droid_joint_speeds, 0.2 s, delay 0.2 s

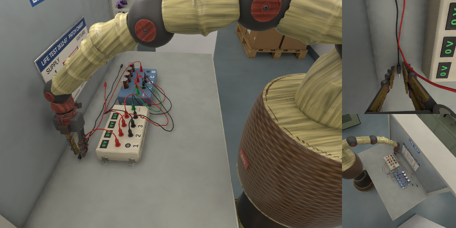R joints 17 78 17 37 7 49 -104, 778 -209 33, 1 9 -100, -99 14 1, 22. Torso joints 419. Base. Camera 459 359 730, -7 -73 -68, -100 9 0

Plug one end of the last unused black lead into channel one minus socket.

[0.01, 0.07, -0.03, -0.05, 0.03, 0.02, -0.02, 0.83, 0.000, 0.000, 0.000, 0.00]
